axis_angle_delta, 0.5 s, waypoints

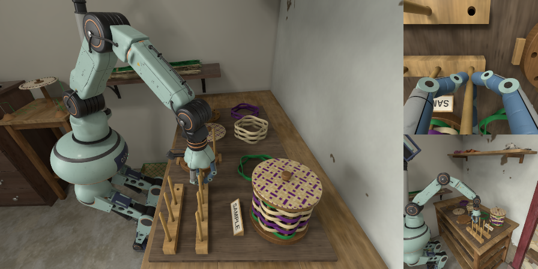R 451 -281 86, 0 0 -100, 50 87 0, 5, tips 0 -12 146, 9 5 146, -8 5 146. Base. Camera 509 -745 591, -8 82 -56, 100 3 -9

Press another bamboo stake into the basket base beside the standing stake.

position: 0.0 0.0 1.2; rotation: -0.19 -0.98 -0.02 0.3; gripper: 0.0; thumb: 0.0 0.8 -0.3; index: -1.1 -0.5 -0.6; middle: 1.0 -0.6 -0.6
base: 0.0 0.0 0.0
